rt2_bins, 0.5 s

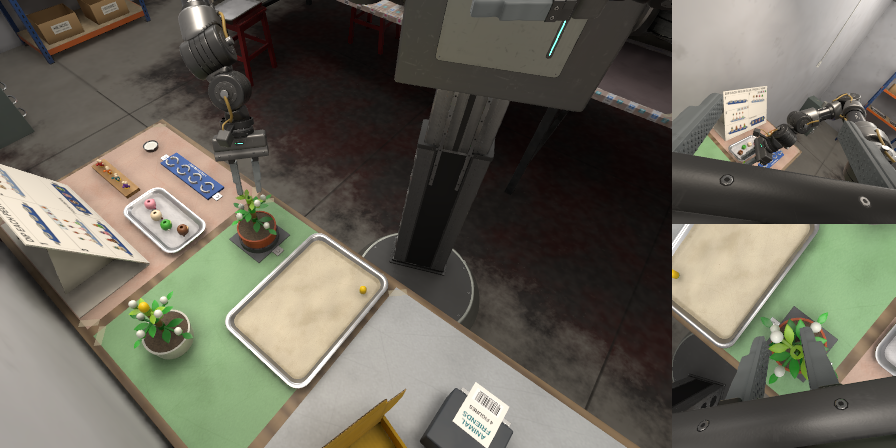R 315 -447 211, 42 20 -89, 44 -90 0, 31. L 323 -75 693, 14 -99 -7, -95 -16 27, 110. Camera 827 -96 865, -57 -16 -80, -28 96 0

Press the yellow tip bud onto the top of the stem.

0 152 208 87 128 128 136 183 128 128 128 128 128 128 0
